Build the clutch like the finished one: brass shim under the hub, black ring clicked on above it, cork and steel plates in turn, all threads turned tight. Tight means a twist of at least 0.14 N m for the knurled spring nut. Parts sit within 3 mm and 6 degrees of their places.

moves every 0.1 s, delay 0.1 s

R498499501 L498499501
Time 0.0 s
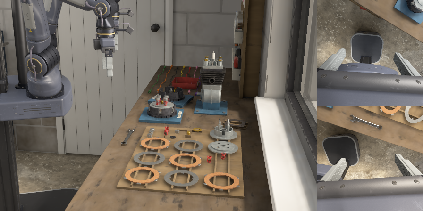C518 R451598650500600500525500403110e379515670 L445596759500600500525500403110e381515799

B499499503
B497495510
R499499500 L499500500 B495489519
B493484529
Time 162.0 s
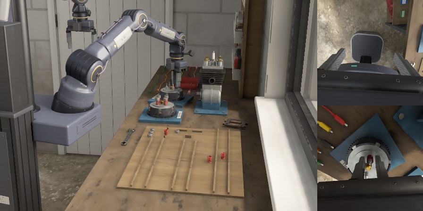C518 R519647779500600500559500419022e472560723 L410596750500600500594500467110e342515718

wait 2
R499494499
R499489499
R498484500
R496481497500500500507
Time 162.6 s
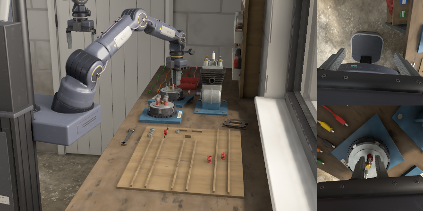C518 R519644779500600500559500419022e471559722 L410596750500600500594500467110e342515718

R487481484
R477483469e482459482
R471489459
R471495455
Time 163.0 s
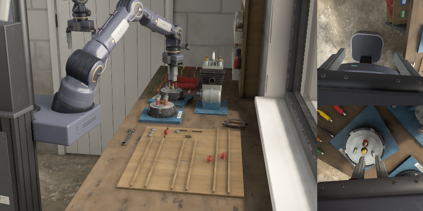C518 R513637771500600501559500419028e467548718 L410596750500600500594500467110e342515718

R479499451
R487500448
R493500445
R496500445
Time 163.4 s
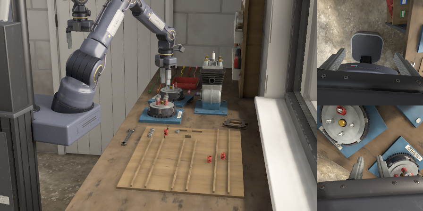C518 R505637750500600501559501419029e462533705 L410596750500600500594500467110e342515719

R498501445
R499501446
R499501446
R499501445
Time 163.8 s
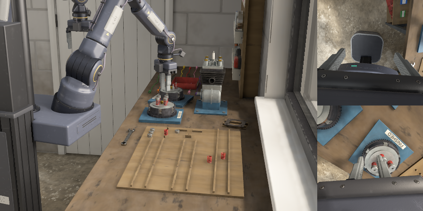C518 R505638727500600501559501419029e463525691 L410596750500600500594500467110e342515719

R499501446499499500500
R499502447
R499504446
R499505446
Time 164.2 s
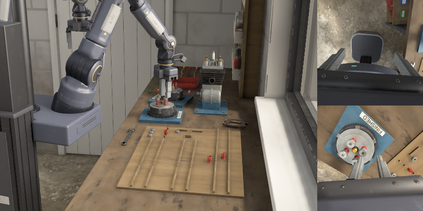C518 R505639704500600500559500420029e463521677 L410596750500600500594500467110e342515719

R499505448
R499507448
R499510446
R499512449
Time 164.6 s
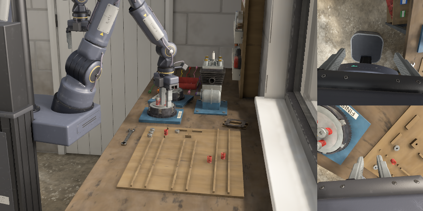C518 R505642682500600500559500420029e463519667 L410596750500600500594500467110e342515719

R499518452
R499522457
R499523470
R499521484
